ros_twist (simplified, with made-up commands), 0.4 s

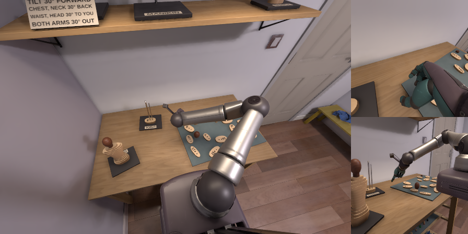R 574 25 85, 36 30 -88, 65 -76 1, 35, tips 15 13 125, 15 82 126, 6 43 74, -10 40 66, -21 39 59. Base. Camera 16 137 805, 61 -13 -79, -21 -98 0

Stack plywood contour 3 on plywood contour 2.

twist: {linear: {x: -0.037, y: -0.121, z: 0.011}, angular: {x: 0.01, y: 0.01, z: -0.64}}
gripper: {position: 0.039}
thumb: {thumb_x: 0.000, thumb_y: -0.009, thumb_z: 0.000}
index: {index_x: 0.000, index_y: 0.005, index_z: -0.002}
middle: {middle_x: 0.000, middle_y: 0.000, middle_z: 0.004}
ring: {ring_x: 0.000, ring_y: 0.000, ring_z: 0.004}
little: {little_x: 0.000, little_y: 0.000, little_z: 0.000}
cmd_vel: {linear: {x: 0.000, y: 0.000}, angular: {z: 0.000}}
